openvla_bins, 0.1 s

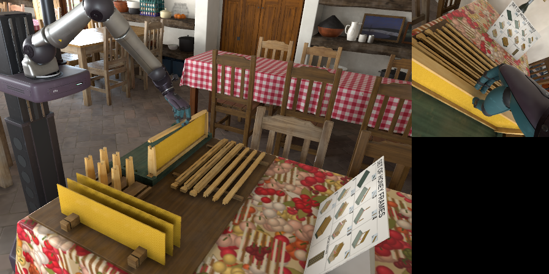R -109 -66 1393, -5 91 41, 88 24 -41, 14, tips 15 34 124, 23 63 125, 6 63 124, -10 43 56, -22 42 51. Base. Camera 1526, 5 -89 -45

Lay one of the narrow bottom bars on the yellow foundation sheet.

129 128 128 128 128 128 1 128 128 128 128 128 128 128 128 128 128 128 128 128 128 128 128 128 128
